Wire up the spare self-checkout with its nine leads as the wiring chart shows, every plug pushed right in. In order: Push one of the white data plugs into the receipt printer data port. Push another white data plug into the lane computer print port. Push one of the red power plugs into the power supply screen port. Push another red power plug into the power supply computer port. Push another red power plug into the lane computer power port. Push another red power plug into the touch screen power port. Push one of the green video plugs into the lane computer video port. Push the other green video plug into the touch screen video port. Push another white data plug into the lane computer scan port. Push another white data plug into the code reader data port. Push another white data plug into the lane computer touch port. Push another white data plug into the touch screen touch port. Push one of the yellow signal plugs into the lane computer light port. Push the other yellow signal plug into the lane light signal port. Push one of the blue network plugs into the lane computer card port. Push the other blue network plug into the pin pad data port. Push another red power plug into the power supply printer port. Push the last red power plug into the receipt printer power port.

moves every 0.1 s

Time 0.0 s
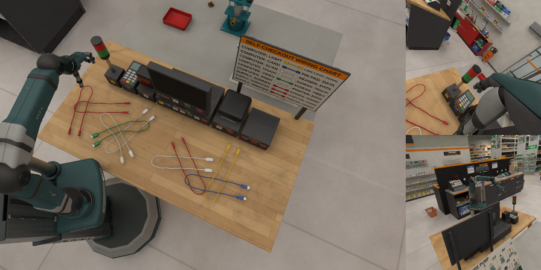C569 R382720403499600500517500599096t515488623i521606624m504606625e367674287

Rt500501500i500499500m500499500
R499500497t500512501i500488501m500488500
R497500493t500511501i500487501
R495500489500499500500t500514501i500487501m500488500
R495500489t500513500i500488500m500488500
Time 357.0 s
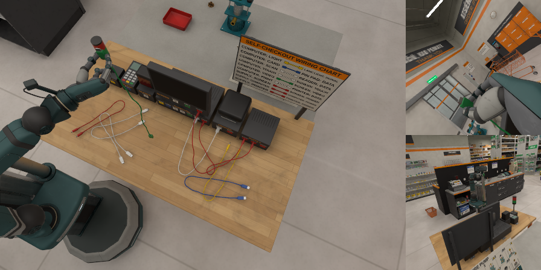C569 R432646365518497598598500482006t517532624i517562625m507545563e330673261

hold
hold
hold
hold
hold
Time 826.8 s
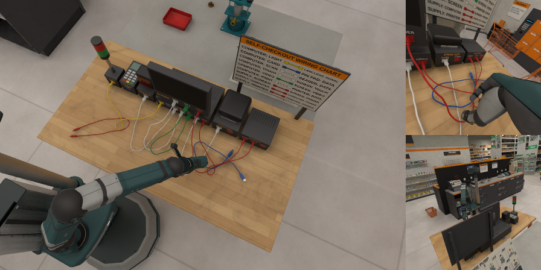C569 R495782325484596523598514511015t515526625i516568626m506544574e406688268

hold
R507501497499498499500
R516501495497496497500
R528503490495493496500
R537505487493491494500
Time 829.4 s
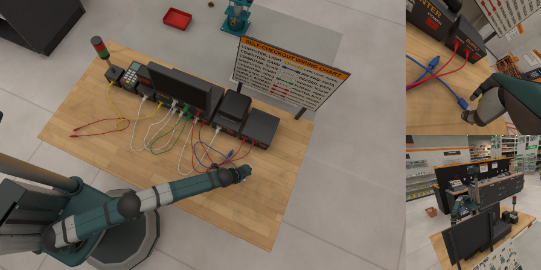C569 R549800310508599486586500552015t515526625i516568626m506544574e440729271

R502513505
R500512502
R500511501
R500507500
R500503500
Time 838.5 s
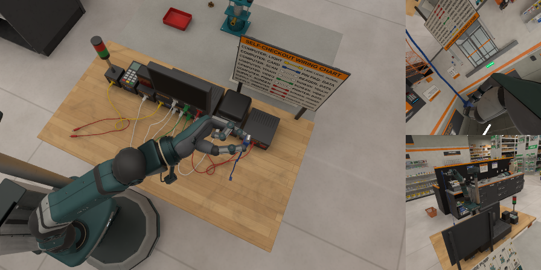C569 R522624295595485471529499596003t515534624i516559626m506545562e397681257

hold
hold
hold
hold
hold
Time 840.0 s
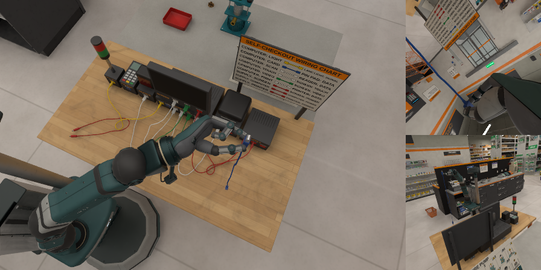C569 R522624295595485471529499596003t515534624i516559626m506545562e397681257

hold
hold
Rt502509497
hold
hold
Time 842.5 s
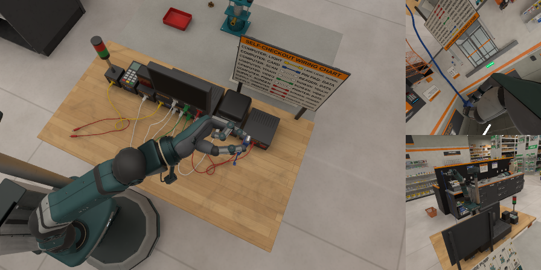C569 R522624295595485471529499596003t516533624i516558626m506545562e397681257

hold
hold
hold
hold
hold
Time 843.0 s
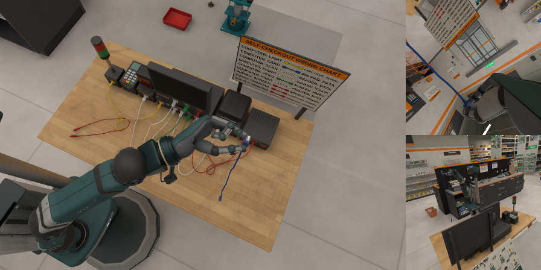C569 R522624295595485471529499596003t516533624i516558626m506545562e397681257

hold
hold
hold
hold
hold
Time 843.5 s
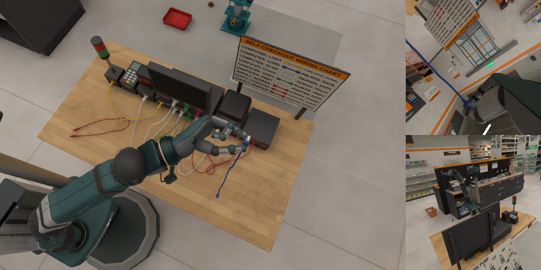C569 R522624295595485471529499596003t516533624i516558626m506545562e397681257

hold
hold
hold
hold
hold
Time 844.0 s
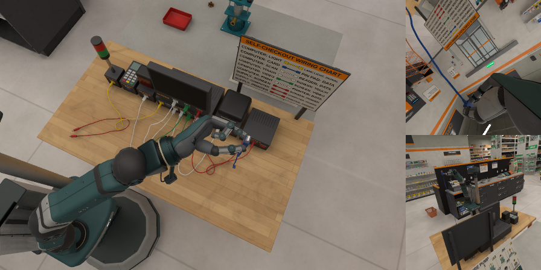C569 R522624295595485471529499596003t516533624i516558626m506545562e397681257

hold
hold
hold
hold
hold
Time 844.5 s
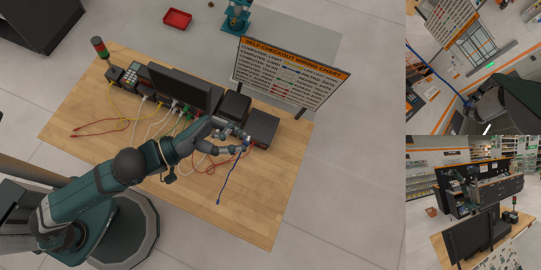C569 R522624295595485471529499596003t516533624i516558626m506545562e397681257

hold
hold
hold
hold
hold
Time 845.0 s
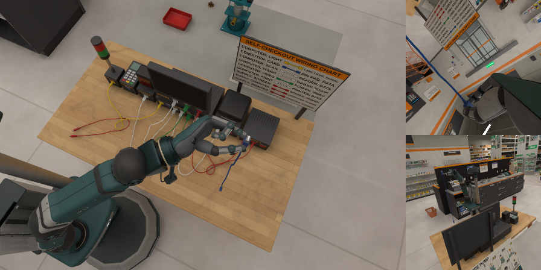C569 R522624295595485471529499596003t516533624i516558626m506545562e397681257

Rt500509498
hold
hold
hold
hold
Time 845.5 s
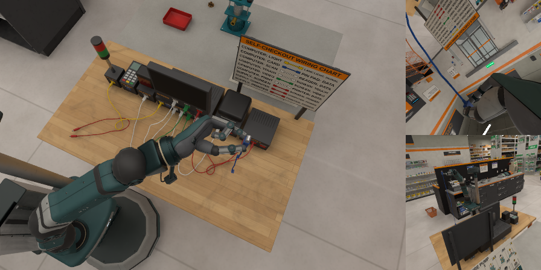C569 R522624295595485471529499596003t516533625i516558626m506545562e397681257

hold
hold
hold
hold
hold
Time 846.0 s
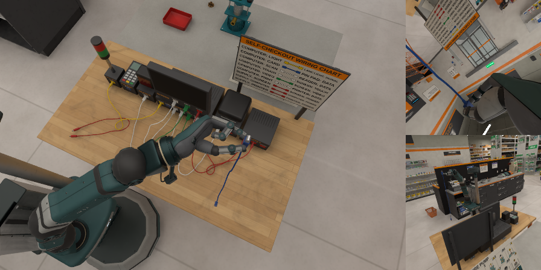C569 R522624295595485471529499596003t516533625i516558626m506545562e397681257

hold
hold
hold
hold
hold
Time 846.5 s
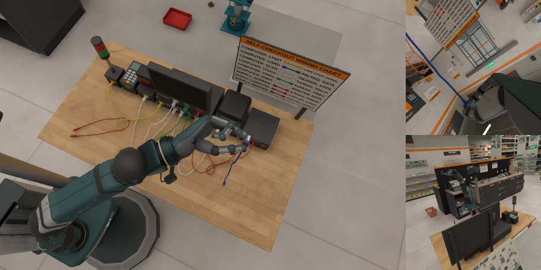C569 R522624295595485471529499596003t516533625i516558626m506545562e397681257

hold
hold
hold
hold
hold
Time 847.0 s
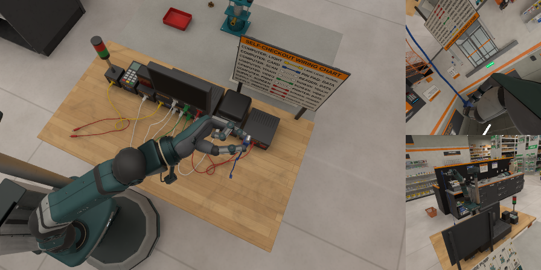C569 R522624295595485471529499596003t516533625i516558626m506545562e397681257

hold
hold
hold
hold
R493500504500499500500
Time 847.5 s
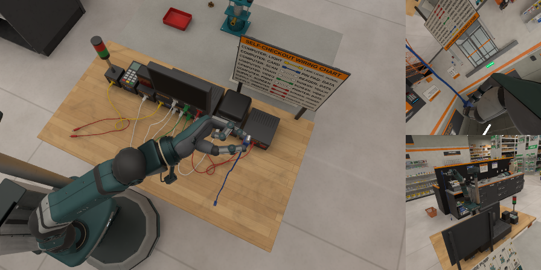C569 R522624295595485471529499596003t516533625i516558626m506545562e397681257

R485501509500497500500
R472501516500496500500
R464503521500494500500
R458504524500493500500t501510497i501489496
R456504526500492500500t501512496i501488495
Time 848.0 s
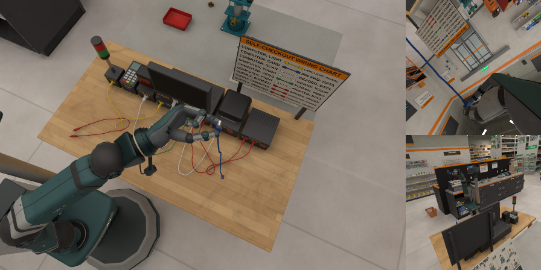C569 R506626305597485481519499598003t516533625i516558626m506545562e383676254

R455504527499491500500t501514496i502486495
R455504528499491500500t502516495i503484495
R455504528499490501500t501517494i503483494
R455504527500490501500t501519493i503480492
R457504526500490500500
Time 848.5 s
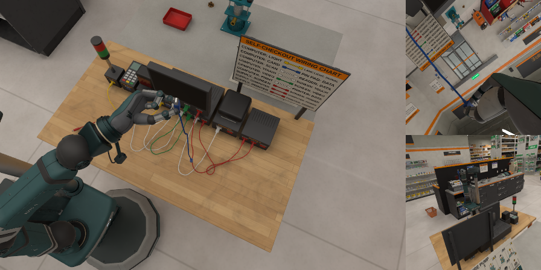C569 R483628319599484496504499600002t516534624i516558626m507545562e367673247

R461504524500491500500
R470503519499493500500
R480502513499495500500
R490500508
R496500504t501513496i502486495
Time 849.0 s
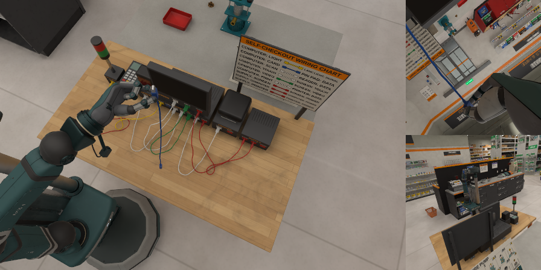C569 R472629326599484506494500600002t516534624i516558626m507545562e362673243

Rt501508498i502491497
hold
hold
hold
hold
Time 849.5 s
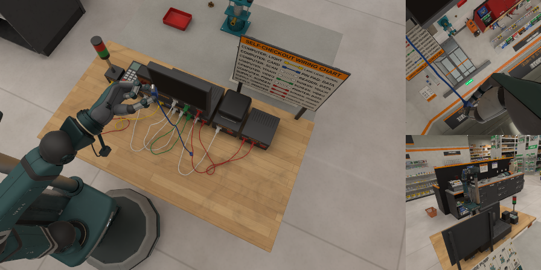C569 R472629326599484506494500600003t516533625i516558626m507545562e362673243

hold
B497500500
B488500500
B475500500
R497499501500500500500 B462500500
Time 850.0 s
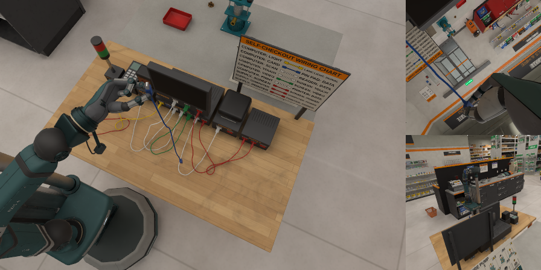C569 R466629329599484506494500600003t516533625i516558626m507545562e357673245

R497499501 B452500501
B443500501
B437500501
B433500500
B432500500
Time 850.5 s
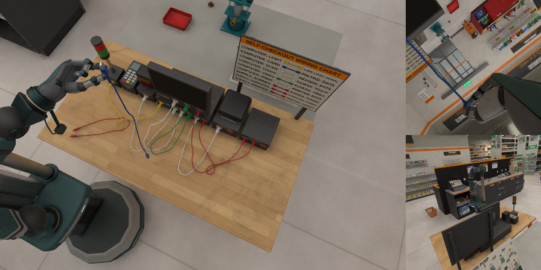C569 R438629343599484506494500600003t516533625i516558626m507545562e331673258

B432500501
B437500501
B443500501
B452500500
B463500500
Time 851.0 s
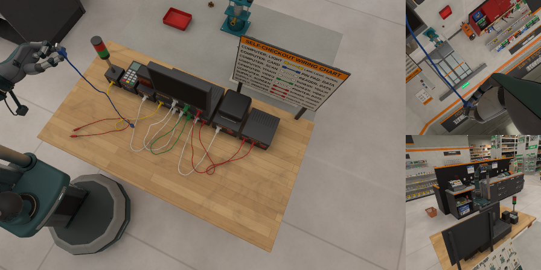C569 R411629356599484506494500600003t516533625i516558626m507545562e303673271

B476500500
B488500500
hold
hold
hold
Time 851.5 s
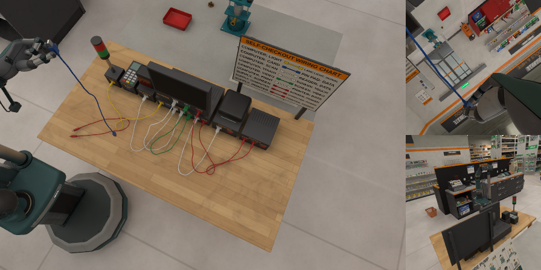C569 R407629358599484506494500600003t516533625i516558626m507545562e297673274

hold
hold
hold
hold
hold
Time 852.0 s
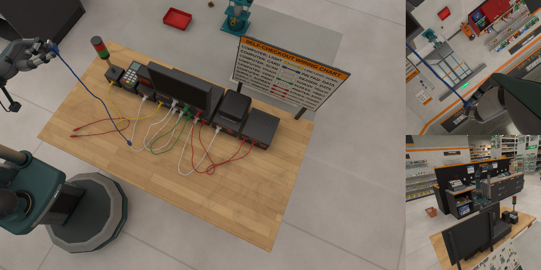C569 R407629358599484506494500600003t516533625i516558626m507545562e297673274

hold
hold
hold
hold
hold
